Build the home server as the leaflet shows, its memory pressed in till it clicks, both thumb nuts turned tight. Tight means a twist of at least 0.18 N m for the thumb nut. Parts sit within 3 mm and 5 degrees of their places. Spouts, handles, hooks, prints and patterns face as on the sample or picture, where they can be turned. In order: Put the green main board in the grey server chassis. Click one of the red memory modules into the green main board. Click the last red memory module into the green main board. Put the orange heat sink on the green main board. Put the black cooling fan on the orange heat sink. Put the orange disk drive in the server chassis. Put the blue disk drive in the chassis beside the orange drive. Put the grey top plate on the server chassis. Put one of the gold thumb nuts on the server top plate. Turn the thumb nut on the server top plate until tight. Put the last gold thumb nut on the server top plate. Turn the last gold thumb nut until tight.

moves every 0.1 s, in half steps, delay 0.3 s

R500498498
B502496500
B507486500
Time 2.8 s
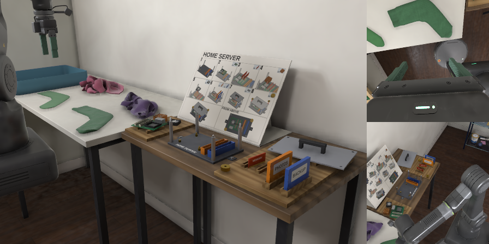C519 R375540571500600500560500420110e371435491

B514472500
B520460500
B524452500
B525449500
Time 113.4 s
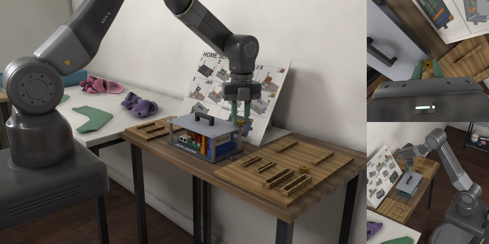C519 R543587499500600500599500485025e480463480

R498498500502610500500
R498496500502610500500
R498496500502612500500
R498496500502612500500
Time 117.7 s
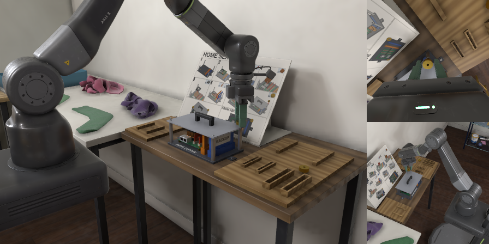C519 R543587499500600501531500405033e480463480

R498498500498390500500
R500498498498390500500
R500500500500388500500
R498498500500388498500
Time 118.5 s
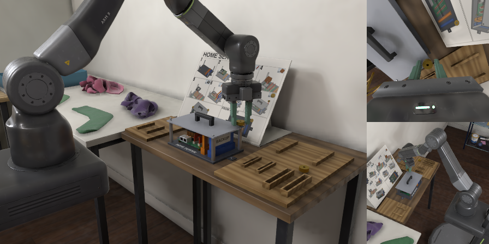C519 R543587500501600500591499541033e480463480

R498498500500390498500
R498498500498392500496
R498498500498396500500
R498498500500422500500
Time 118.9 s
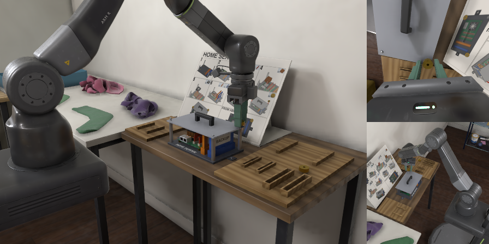C519 R543587499501600501531499595033e480463480

R498498500500464500500
hold
hold
R498500498502500500494
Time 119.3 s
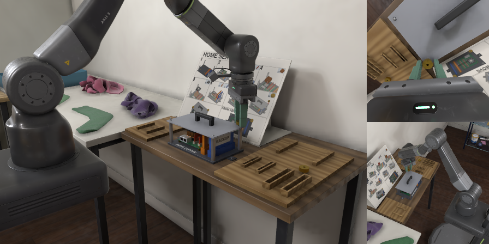C519 R543587500500600500477500597029e480463480

hold
R498498500500500500494
hold
R498498500500522500500
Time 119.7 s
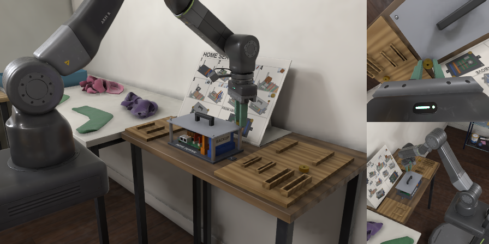C519 R543587499500600500476500597025e480463480

R498498500500562500500
R498498500500592500500
R498498500500604500500
R498498500500608500500
R498498500500610500500
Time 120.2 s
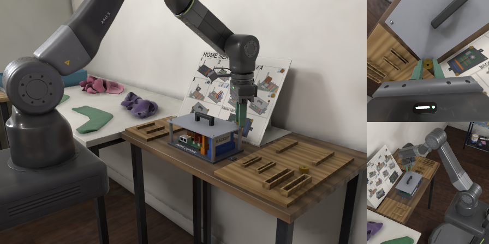C519 R543587499500600500507500600025e480463480

R498498500500612500500
R498498500502612500500
R498498500502610500500
R498498500500610500500
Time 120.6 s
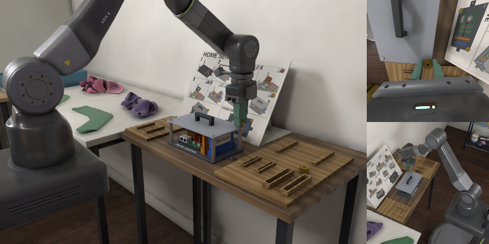C519 R543587499500600500577500563025e480463480

R498498500500612500500
R498498500502612500500
R498498500502610500500
R498498500502610500500
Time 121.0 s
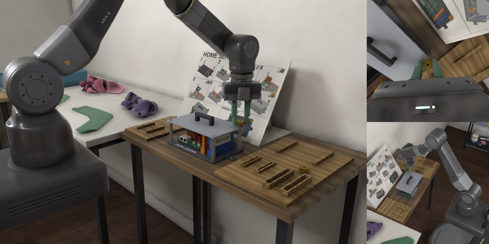C519 R543587499500600500599500485025e480463480

R498498500502610500500
R500498500502610500500
R500498500502612500500
R500498500502612500500
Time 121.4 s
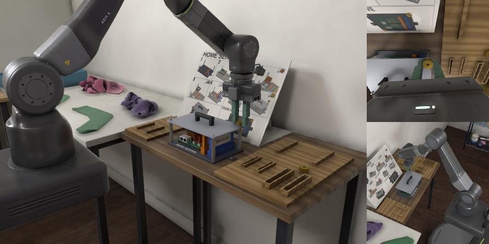C519 R543587499500600500555500416025e480463480

R500498500502610500500
R500498500502610500500
R498498500502612500500
R498498500502612498500
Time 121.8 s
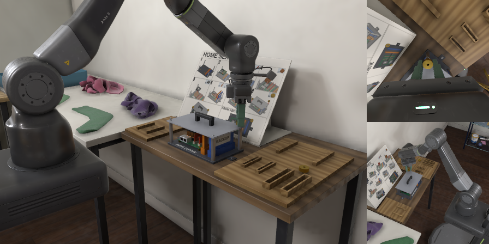C519 R543587499500600500475500403025e480463480

R498498500502610498500
R498498500502610498500
R500498500502610498500
R498498500502612498500
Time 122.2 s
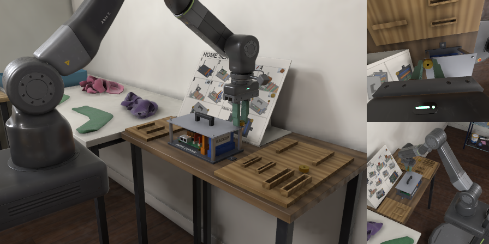C519 R543587499500600500411500454025e480463480

R498498500500608498500
R498498500500602500500
R498498500500576500500
R498498500500536500500
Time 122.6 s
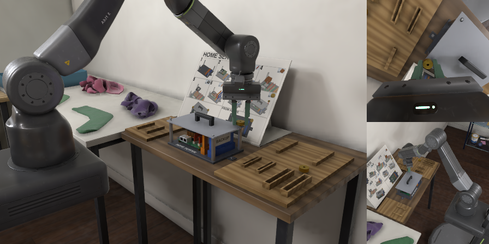C519 R543587499500600500406500535025e480463480

hold
hold
hold
hold
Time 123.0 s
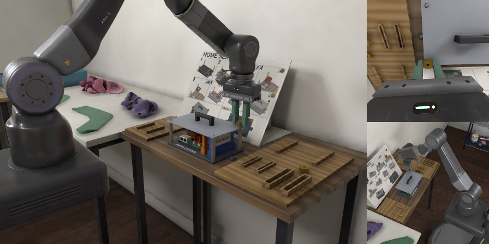C519 R543587499500600500431500572025e480463480

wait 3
R498496500500500500510
R498496500500500500508
hold
hold
R498500500500478500500
R498500500500440498500
